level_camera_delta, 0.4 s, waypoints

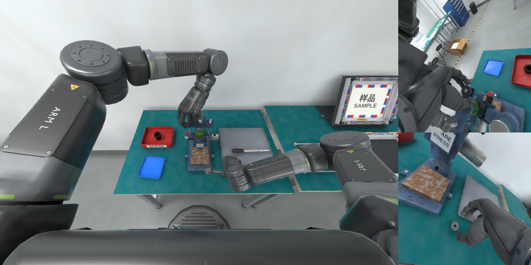R 133 642 257, 0 100 0, 17 0 99, 44, tips 15 17 124, 24 76 126, 6 76 125, -10 40 66, -21 39 59. L -38 389 359, 0 100 -1, 67 1 75, 32, tips 15 -23 124, 24 -70 125, 7 -70 125, -10 -40 65, -22 -40 58. Base. Head 0 52. Camera 1443, 0 79 61, 100 0 0

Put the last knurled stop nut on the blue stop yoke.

R499524499500500500499t500500500m500500500r500500500l500500500 L494474499500442500501t500500500i500500500m500500500r500500500l500501501 B500500500
